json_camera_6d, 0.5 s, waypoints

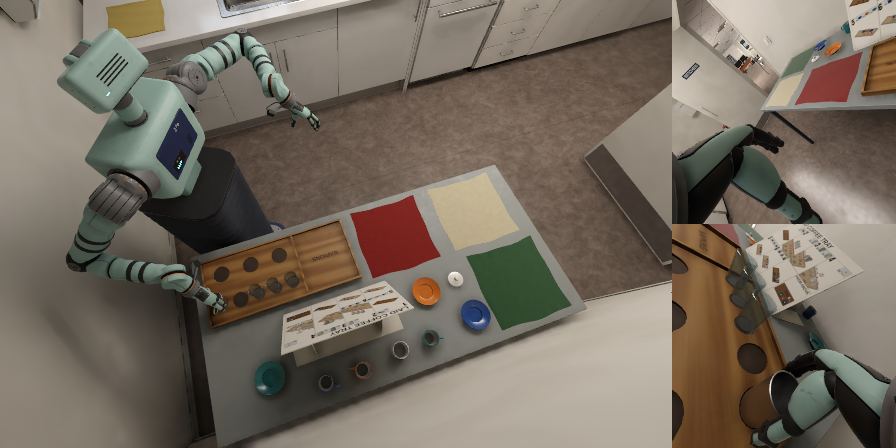R -447 287 1149, 2 40 92, 81 54 -25, 71, tips 12 -3 105, 18 81 105, 3 81 106. L -125 -388 1218, 2 40 92, -98 -15 8, 81, tips 13 10 103, 18 -89 104, 3 -89 105. Base. Camera 2066, -2 -40 -92
{"right": {"position": [-0.447, 0.287, 1.149], "rotation": [0.593, -0.742, 0.314, 0.805, 0.538, -0.249], "gripper": 0.071, "thumb": [0.012, -0.003, 0.105], "index": [0.018, 0.081, 0.105], "middle": [0.003, 0.081, 0.106]}, "left": {"position": [-0.125, -0.388, 1.218], "rotation": [-0.175, 0.905, -0.387, -0.984, -0.154, 0.083], "gripper": 0.081, "thumb": [0.013, 0.010, 0.103], "index": [0.018, -0.089, 0.104], "middle": [0.003, -0.089, 0.105]}, "base": [0.000, 0.000, 0.000]}

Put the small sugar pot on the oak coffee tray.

{"right": {"position": [-0.444, 0.279, 1.127], "rotation": [0.593, -0.742, 0.314, 0.805, 0.538, -0.249], "gripper": 0.072, "thumb": [0.013, -0.003, 0.105], "index": [0.018, 0.081, 0.105], "middle": [0.003, 0.082, 0.106]}, "left": {"position": [-0.125, -0.389, 1.218], "rotation": [-0.175, 0.906, -0.387, -0.984, -0.154, 0.083], "gripper": 0.081, "thumb": [0.013, 0.010, 0.103], "index": [0.018, -0.089, 0.104], "middle": [0.003, -0.089, 0.105]}, "base": [0.000, 0.000, 0.001]}
